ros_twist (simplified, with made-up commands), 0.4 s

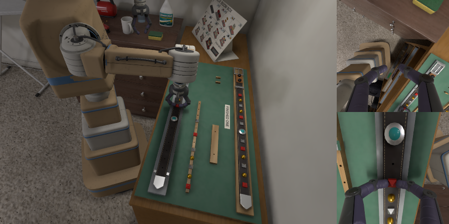R 379 -206 28, 0 0 -100, -87 49 0, 13, tips 0 -17 130, 0 13 130. L 308 236 213, 0 0 -100, 100 1 0, 25, tips 0 21 146, 0 -20 147. Base. Camera 102 -813 757, 23 61 -76, 95 -31 4

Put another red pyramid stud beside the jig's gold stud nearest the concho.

right_twist: {linear: {x: 0.000, y: 0.000, z: 0.000}, angular: {x: 0.00, y: 0.00, z: 0.00}}
right_gripper: {position: 0.018}
right_thumb: {thumb_x: 0.000, thumb_y: -0.015, thumb_z: 0.003}
right_index: {index_x: 0.000, index_y: 0.020, index_z: 0.006}
left_twist: {linear: {x: 0.000, y: 0.000, z: 0.000}, angular: {x: 0.00, y: 0.00, z: 0.00}}
left_gripper: {position: 0.025}
left_thumb: {thumb_x: 0.000, thumb_y: 0.000, thumb_z: 0.000}
left_index: {index_x: 0.000, index_y: 0.000, index_z: 0.000}
cmd_vel: {linear: {x: 0.000, y: 0.000}, angular: {z: 0.000}}
